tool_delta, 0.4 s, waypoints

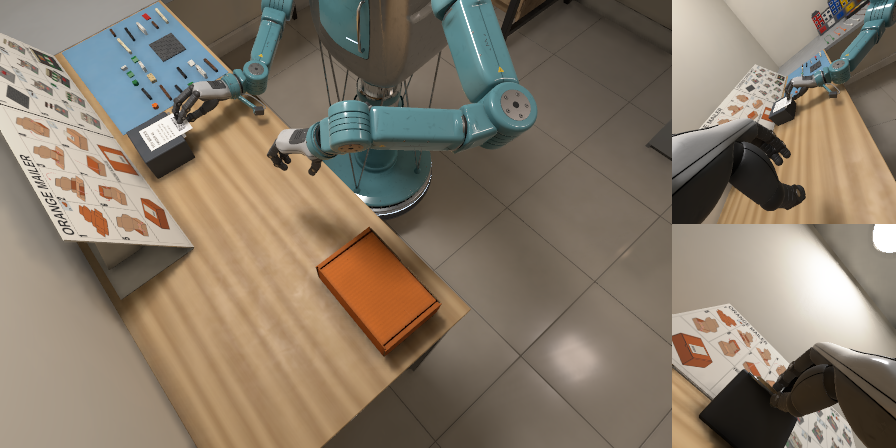R -431 815 712, -73 42 -53, -33 -91 -26, 0, tips 15 40 124, 21 55 126, 4 55 126. L -116 720 495, -8 100 3, 93 9 -35, 42, tips 15 -19 124, 21 -75 125, 4 -75 125. Base. Camera 892, -5 89 45, 100 6 0

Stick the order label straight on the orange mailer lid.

R500506487500500500500t501511495i499487495m500493497 L500500500500500500499t501500500i500500500m500500500 B500500500
